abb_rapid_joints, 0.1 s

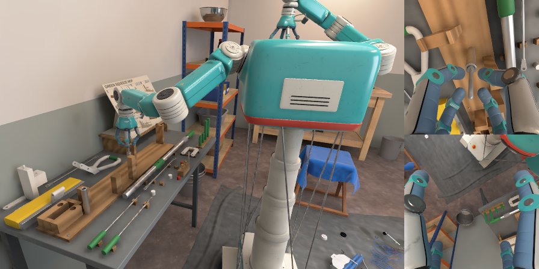R joints 110 20 -45 93 113 -115 17, 290 23 579, 0 0 -100, 0 100 0, 126, tips 0 -73 123, 72 0 123, 0 72 123, -72 0 123. L joints -53 37 54 99 63 -90 60, -28 684 159, -1 1 -100, 29 -96 -1, 28, tips 0 20 123, 21 0 123, 0 -21 123, -21 0 123. Torso joints 562. Base. Camera -920 296 584, 93 7 -37, 9 -99 4
T_ROB_R: MoveAbsJ [110.1,19.6,-44.9,92.9,112.9,-114.9,16.5], vmax, fine, tool0;
T_ROB_R: g_MoveTo 126.1;
T_ROB_R: Set_thumb [0.0,-72.6,123.2];
T_ROB_R: Set_index [72.5,0.0,123.2];
T_ROB_R: Set_middle [0.0,72.4,123.3];
T_ROB_R: Set_ring [-72.4,0.0,123.3];
T_ROB_L: MoveAbsJ [-52.6,36.5,53.5,99.0,63.0,-89.5,59.9], vmax, fine, tool0;
T_ROB_L: g_MoveTo 27.7;
T_ROB_L: Set_thumb [0.0,20.3,122.9];
T_ROB_L: Set_index [20.6,0.0,123.4];
T_ROB_L: Set_middle [0.0,-20.8,123.2];
T_ROB_L: Set_ring [-20.8,0.0,122.9];
Set_torso [561.9];
Set_base [0.0,0.0,0.0];

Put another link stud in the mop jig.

T_ROB_R: MoveAbsJ [110.0,19.6,-44.9,93.0,112.9,-114.9,16.5], vmax, fine, tool0;
T_ROB_R: Set_index [72.3,0.0,123.3];
T_ROB_R: Set_middle [0.0,72.3,123.3];
T_ROB_R: Set_ring [-72.3,0.0,123.3];
T_ROB_L: MoveAbsJ [-53.4,37.0,54.8,100.0,64.0,-90.7,60.4], vmax, fine, tool0;
T_ROB_L: Set_thumb [0.0,20.1,123.0];
T_ROB_L: Set_index [20.8,0.0,123.4];
T_ROB_L: Set_middle [0.0,-21.2,123.2];
T_ROB_L: Set_ring [-21.5,0.0,123.5];
